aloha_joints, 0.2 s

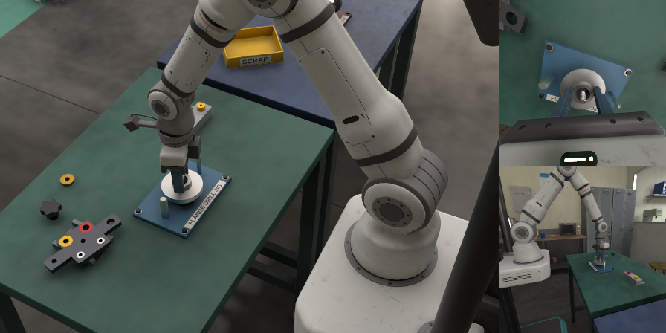R joints 3 32 120 0 28 -23, 513 -23 60, 0 0 -100, 35 -94 0, 40. Torso joints 524. Base. Camera -49 779 1099, 31 -62 -72, -90 -44 0
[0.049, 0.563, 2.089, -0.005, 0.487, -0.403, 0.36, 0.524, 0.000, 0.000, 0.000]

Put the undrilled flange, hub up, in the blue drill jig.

[0.049, 0.580, 2.090, -0.005, 0.469, -0.403, 0.28, 0.524, 0.000, 0.000, 0.000]
